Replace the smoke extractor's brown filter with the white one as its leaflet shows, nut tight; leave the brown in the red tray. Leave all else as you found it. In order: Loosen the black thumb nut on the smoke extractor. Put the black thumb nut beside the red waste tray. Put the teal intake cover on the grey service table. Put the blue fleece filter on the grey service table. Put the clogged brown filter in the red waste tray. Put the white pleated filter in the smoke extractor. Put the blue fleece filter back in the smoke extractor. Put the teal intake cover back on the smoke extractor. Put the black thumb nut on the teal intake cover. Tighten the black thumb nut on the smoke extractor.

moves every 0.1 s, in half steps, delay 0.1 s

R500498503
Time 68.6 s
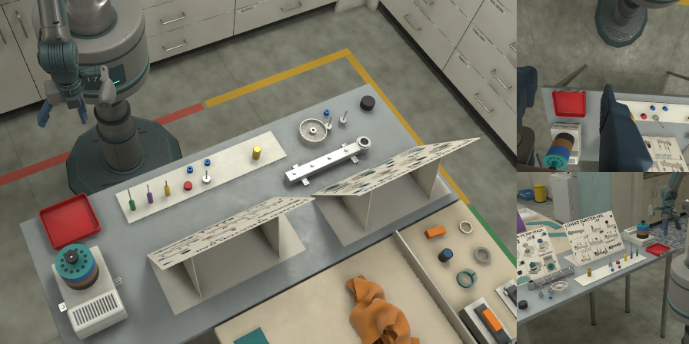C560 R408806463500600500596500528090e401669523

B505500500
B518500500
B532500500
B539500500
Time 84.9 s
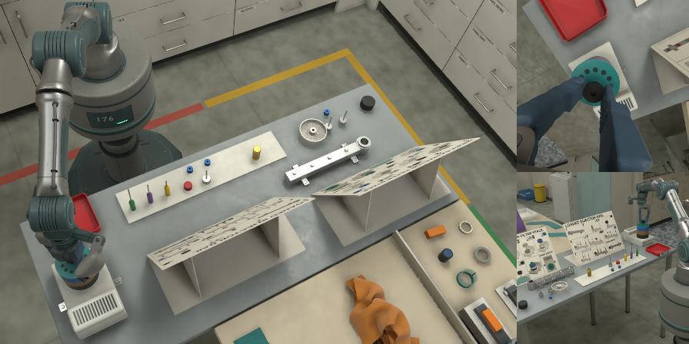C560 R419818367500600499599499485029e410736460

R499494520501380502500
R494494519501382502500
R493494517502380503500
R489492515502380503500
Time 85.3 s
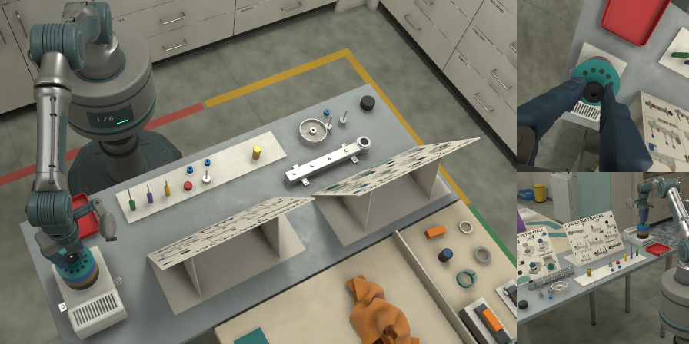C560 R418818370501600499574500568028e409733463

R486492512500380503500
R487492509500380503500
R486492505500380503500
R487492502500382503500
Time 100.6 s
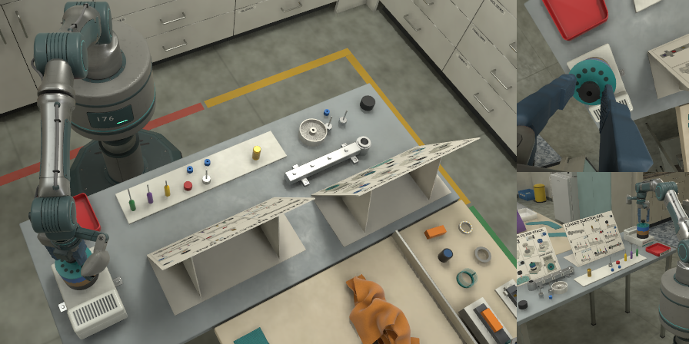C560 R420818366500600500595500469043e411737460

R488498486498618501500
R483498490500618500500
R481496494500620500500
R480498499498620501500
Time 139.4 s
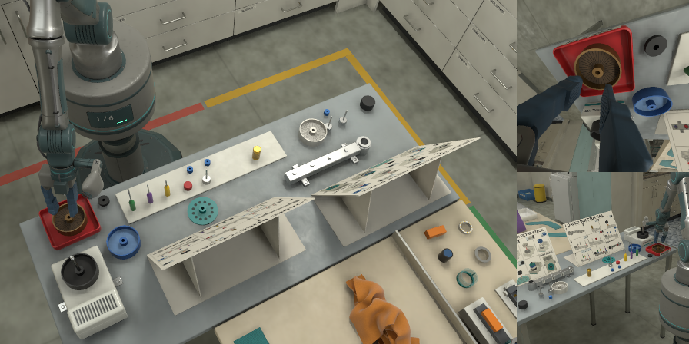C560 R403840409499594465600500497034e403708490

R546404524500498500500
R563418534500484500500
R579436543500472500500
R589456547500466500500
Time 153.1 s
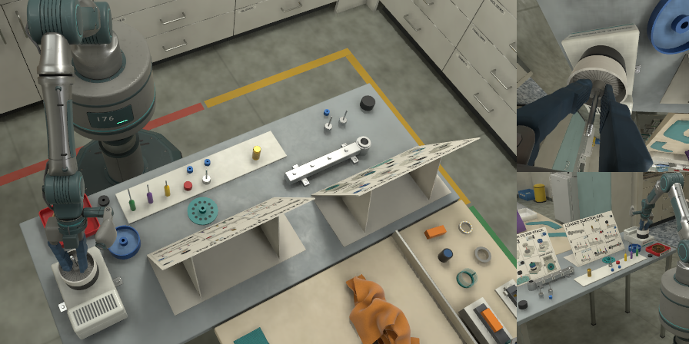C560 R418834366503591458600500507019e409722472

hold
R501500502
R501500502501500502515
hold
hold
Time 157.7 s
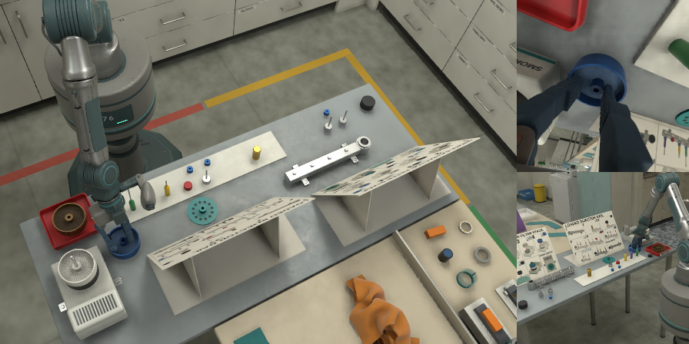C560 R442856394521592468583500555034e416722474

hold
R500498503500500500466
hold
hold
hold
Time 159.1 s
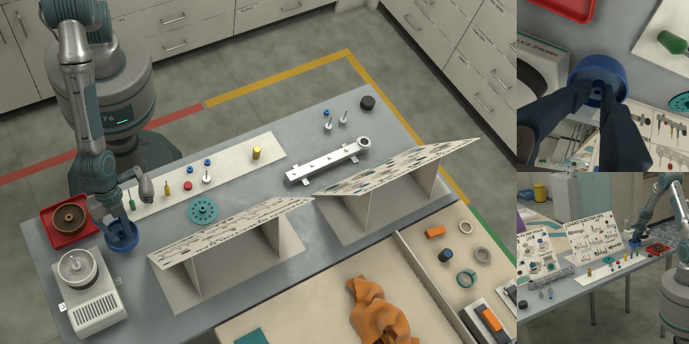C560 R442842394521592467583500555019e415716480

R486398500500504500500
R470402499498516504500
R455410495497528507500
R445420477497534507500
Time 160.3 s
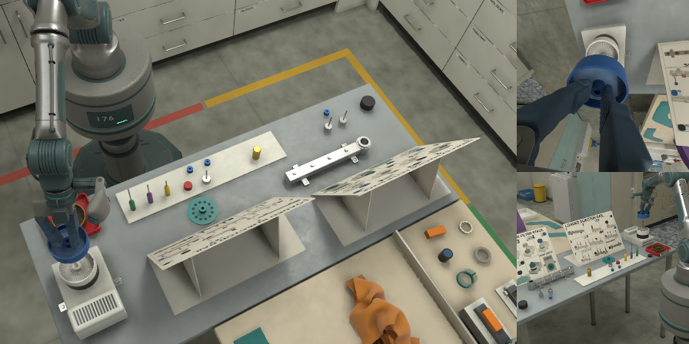C560 R418802368503592462600500509019e408712484

R499544496
R502528503
hold
hold
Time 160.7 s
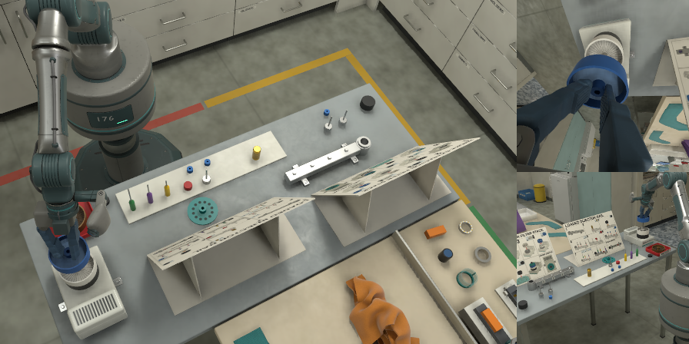C560 R418810365502592461600500506019e408716479

hold
R502500503
R502502503
R501506502
R500506503
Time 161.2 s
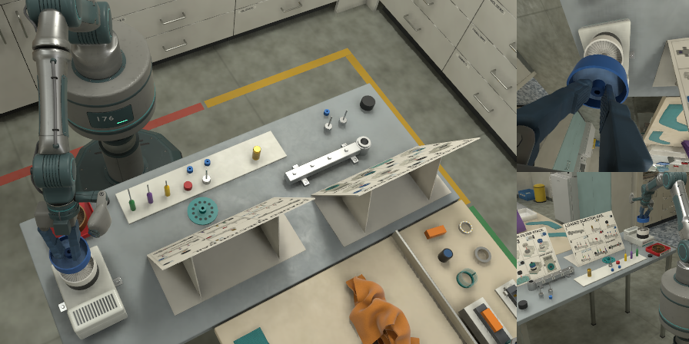C560 R418810365502592461600500507019e408716479

R500510503
R500510503
R501506502
hold
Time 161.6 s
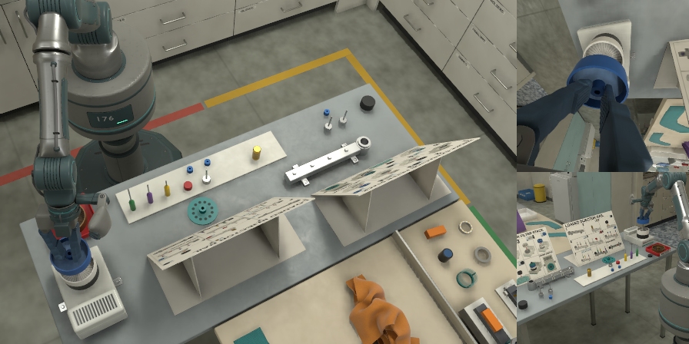C560 R418813365502592461600500507019e408717478

hold
R501518504
R501542504
R501554502
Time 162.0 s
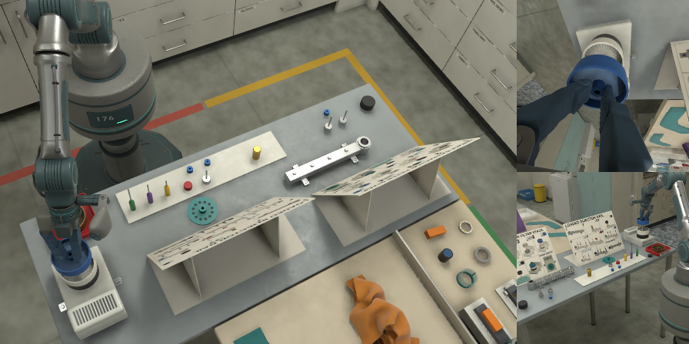C560 R418816366502592461600500507019e408717478

R501550502
R501538504
R501526504
R502510503
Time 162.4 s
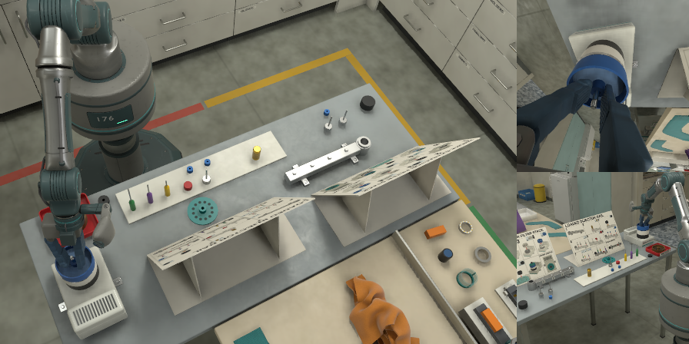C560 R418826366502592461600500507019e409720474

R501500502
hold
hold
R501500502500500500515
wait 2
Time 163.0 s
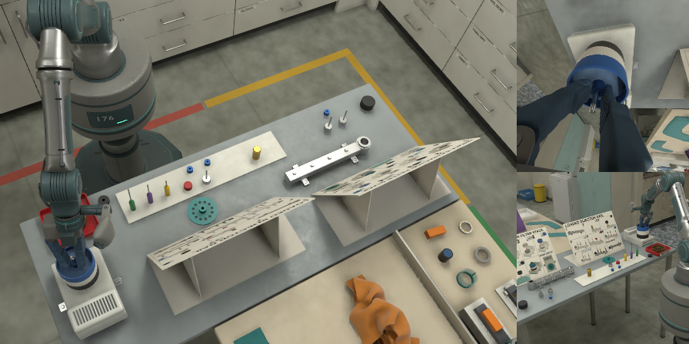C560 R418827366503592461600500507019e409721473

hold
hold
hold
R502496503
R505494504
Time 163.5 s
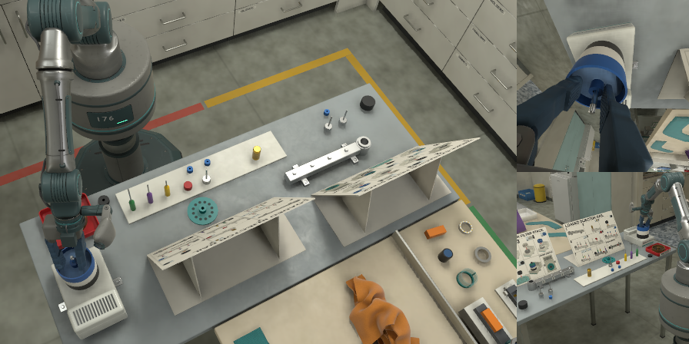C560 R418828365503592461600500507034e409721473

R505492504
hold
hold
hold
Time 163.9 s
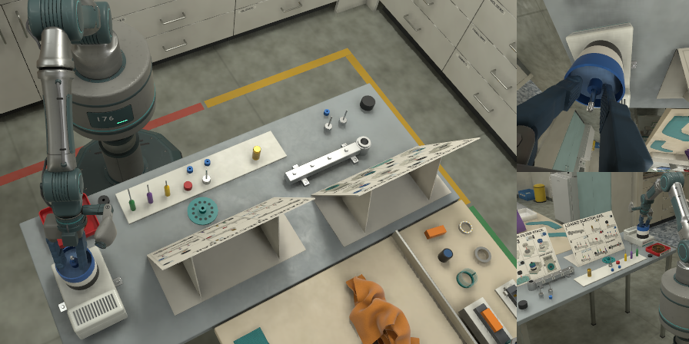C560 R419827366503592461600500507034e409721474

R501464502
R502430503
R506404508
R516404516500498500500
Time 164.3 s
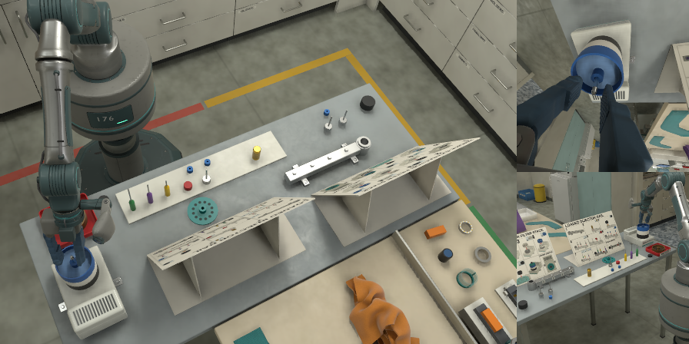C560 R419818366503592461600500507034e409718476

R544434535500494500500
R571476556502488499500
R584506568502486499500
R585516570502486499500
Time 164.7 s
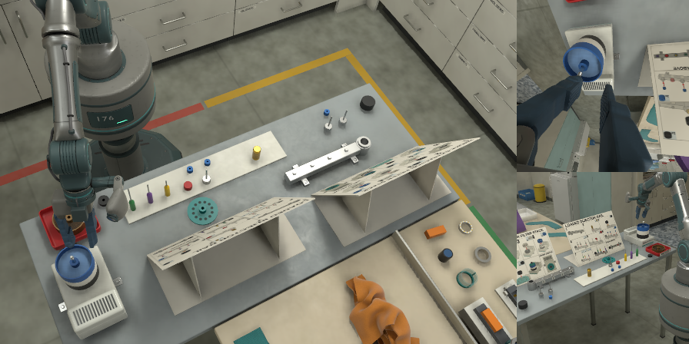C560 R430807374505592461599499513034e411712485

R586520571502486496500
R585520570502486496500
R585520570502488496500
R585520570503488498500
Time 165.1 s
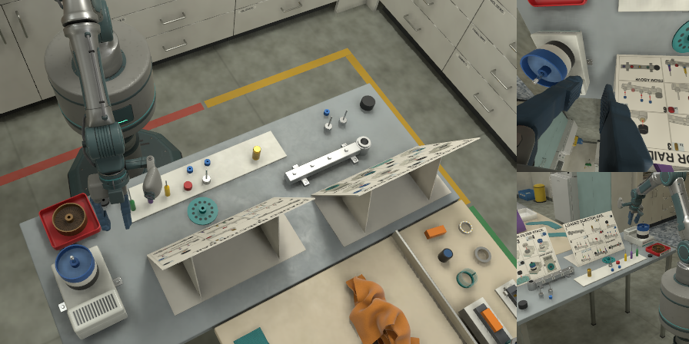C560 R448812389511592463597498522034e417708493

R584518571502486499500
R584520571500486500500
R584520571501488502500
R584520568501488502500
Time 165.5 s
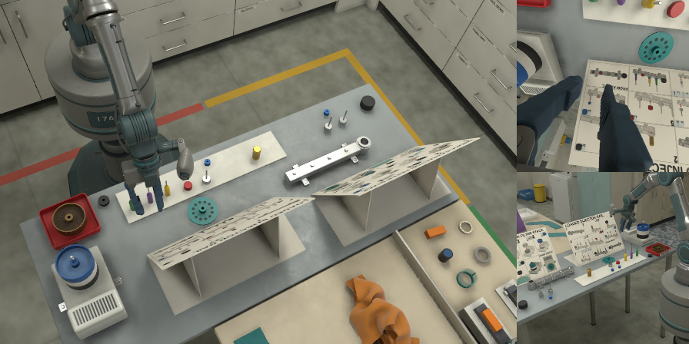C560 R467816404514592464595498531034e423706498

R581522568500488500500
R580530569500486500500
R574544563501486502500
R565562555501488502500
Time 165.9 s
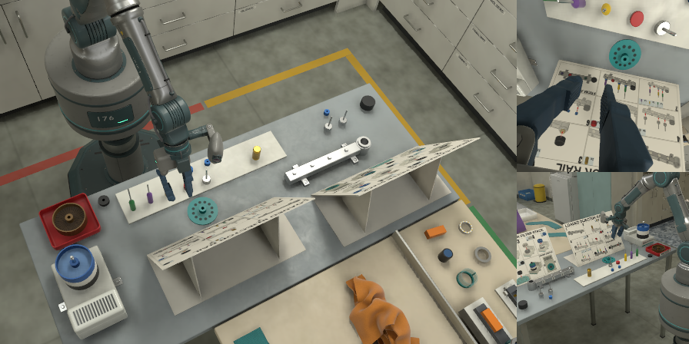C560 R484823418515593465592500540034e430706502

R549582542
R532592529
R514584517500498497500
R504564509
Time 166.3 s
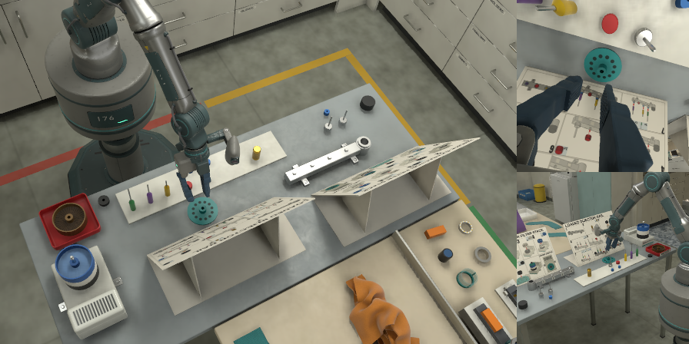C560 R494841426516593466590501544034e440711498

R498532504
R497508502
R497498502
hold
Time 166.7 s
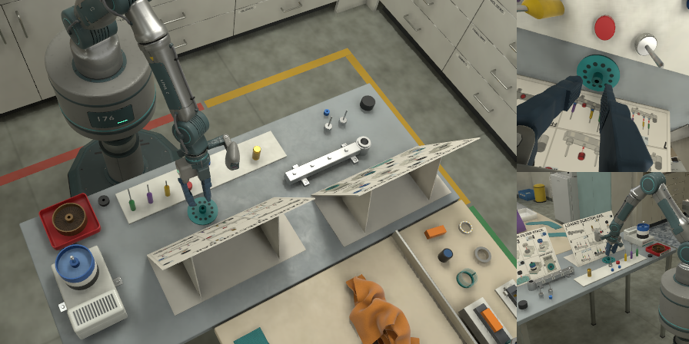C560 R495847426517593467590500545034e444715495

hold
hold
hold
R494496499
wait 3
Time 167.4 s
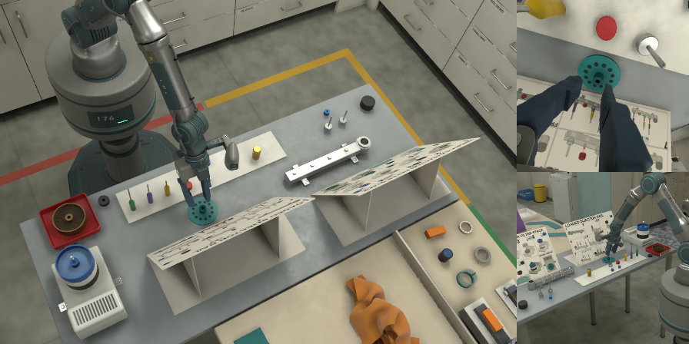C560 R494847426517593467590500545034e443715495

R505512489
R510526479
R509538481
R501538492
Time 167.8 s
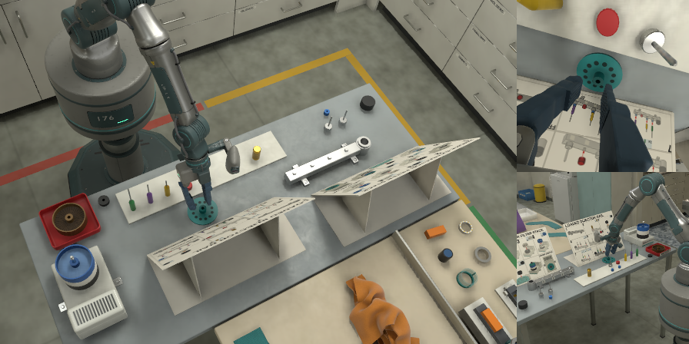C560 R495850424517593467590500544034e445718492

R494530499
R492518499
R494508499
hold
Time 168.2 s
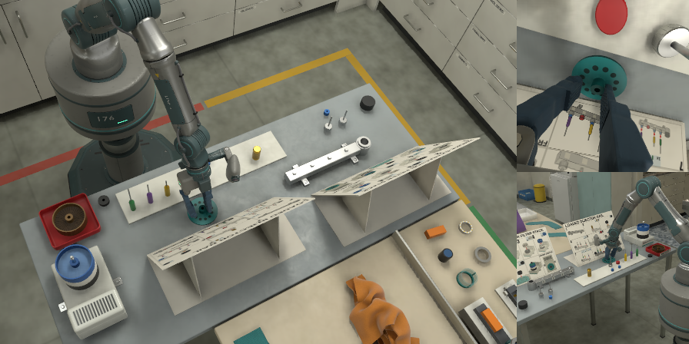C560 R496857422517593467590500545034e448722488

hold
R497496502500500500466
hold
hold
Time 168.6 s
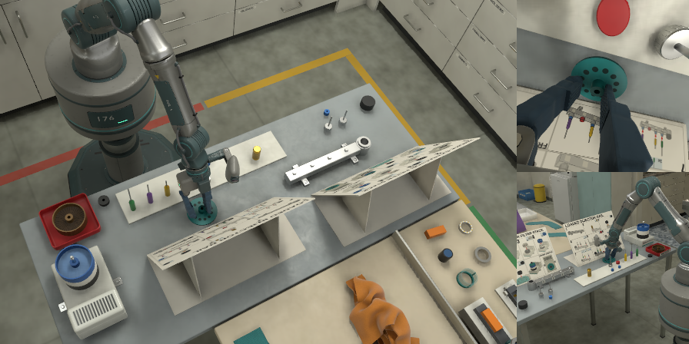C560 R495858422517593467590500545034e448722488

hold
hold
hold
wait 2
R498466501
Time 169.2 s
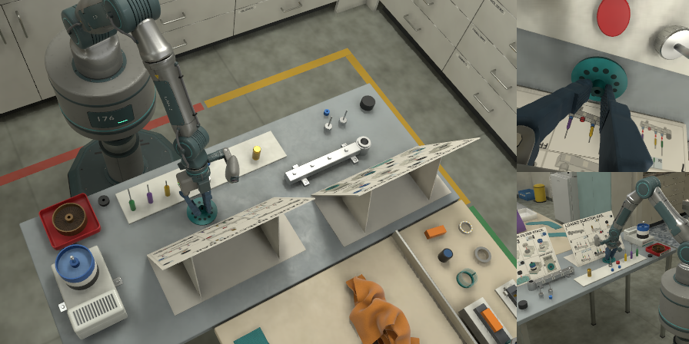C560 R495858422517593467590500545019e448722488

R498430501
R492402499
R485394493
R472394481500502500500
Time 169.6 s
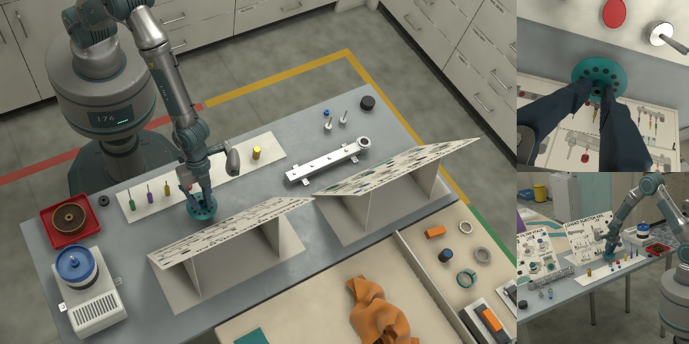C560 R495846422517593466590500544019e443716493

R457402469500504500500
R439418458502508499500
R426434450502514499500
R417450441500514500500
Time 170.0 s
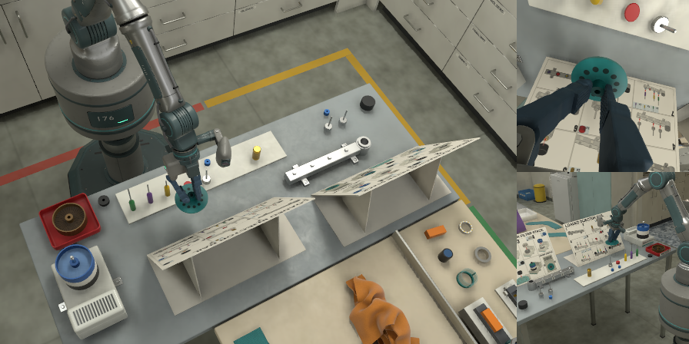C560 R486825415517593467591499542019e433708499

R413460439500514500500
R410466438499514498500
R410468438499512498500
R410468438500512500500
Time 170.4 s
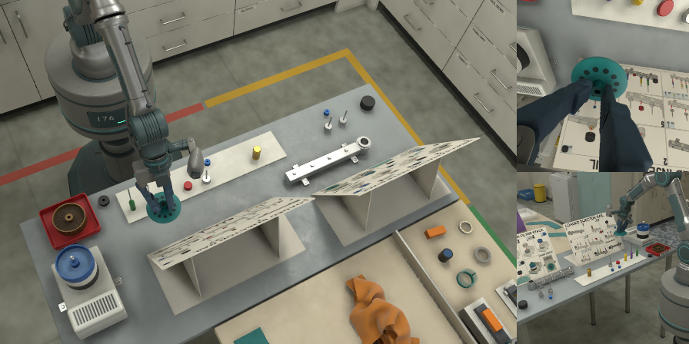C560 R468817402514593466595497532019e424706497

R410468438500514503500
R410468438500514503500
R410468438498514501500
R410468438498514501500
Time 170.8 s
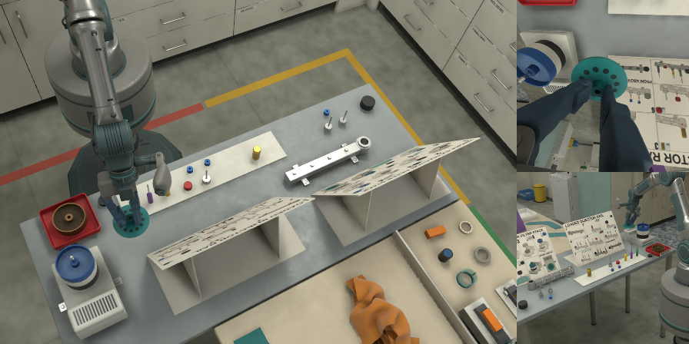C560 R449810388511593465597497523019e418708493

R412468440498512504500
R412468440498512504500
R414472440498514504500
R426494450498512504500
